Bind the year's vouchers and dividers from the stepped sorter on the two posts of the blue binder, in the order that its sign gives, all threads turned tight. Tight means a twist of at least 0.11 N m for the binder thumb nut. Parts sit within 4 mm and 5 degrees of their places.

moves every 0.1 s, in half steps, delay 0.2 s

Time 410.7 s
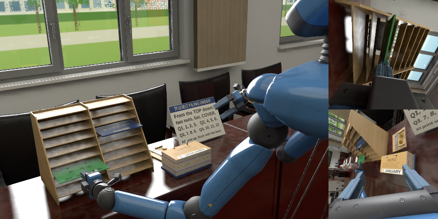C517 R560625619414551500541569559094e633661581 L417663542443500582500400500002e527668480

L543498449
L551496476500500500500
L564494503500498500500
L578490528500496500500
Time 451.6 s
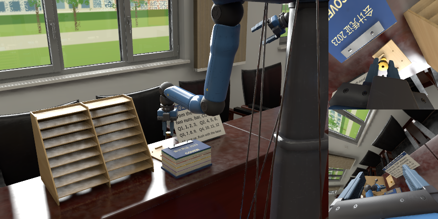C517 R621544685426551544566569530094e665580615 L501656630500600501401500515025e548599564

L514496464500468500500
L513496462500468500500
L512496464500468500500
L512498467500470500500
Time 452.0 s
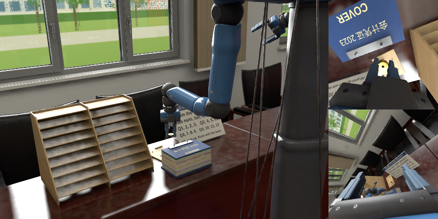C517 R621544685426551544566569530094e665580615 L504655622500600500401500490025e553600557

L511498471500474500500
L510498477498482500500
L507498485498488500500
hold
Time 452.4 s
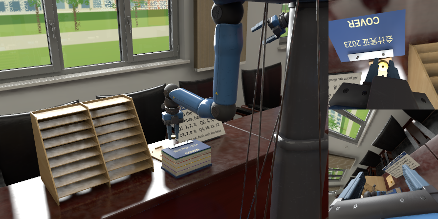C517 R621544685426551544566569530094e665580615 L507655615500600500405500469025e556600552

L500498498500498500500
hold
hold
L500512502
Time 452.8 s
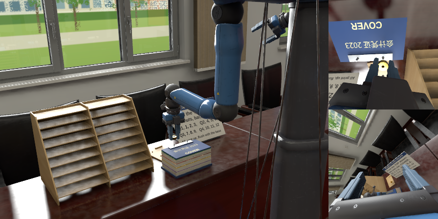C517 R621544685426551544566569530094e665580615 L507655614500600500406500465025e557600551

L500522502502500500500
L500524502
L500520500
L500516500
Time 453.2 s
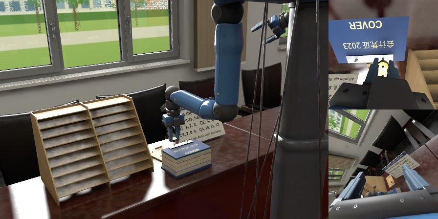C517 R621544685426551544566569530094e665580615 L507659614500600500406500465025e557600551

L500514500
L500510500
L500508500
L500506500
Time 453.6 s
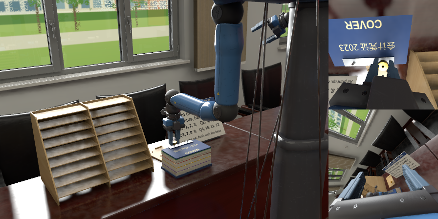C517 R621544685426551544566569530094e665580615 L507662614500600500406500465025e557600551

hold
hold
hold
L500504500500546500500
L500504500500590500500
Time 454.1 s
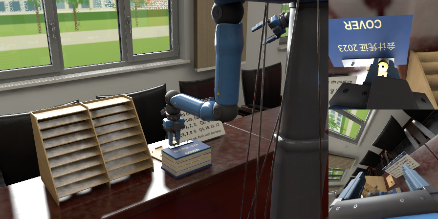C517 R622544685426551544566569530094e665580615 L507662614500600500406500465025e557600552

L500504500500604500500
L500504500500606500500
L500504500500608500500
L500504500500608500500
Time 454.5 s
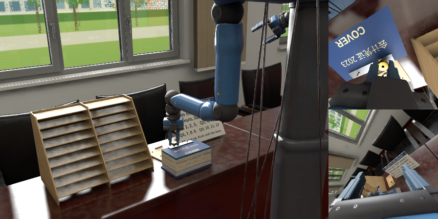C517 R622544685426551544566569530094e665580615 L507662614500600500407500537025e557600552

L500504500500608500500
L500504500500606502500
L500504502500608502500
L500504502498608500500
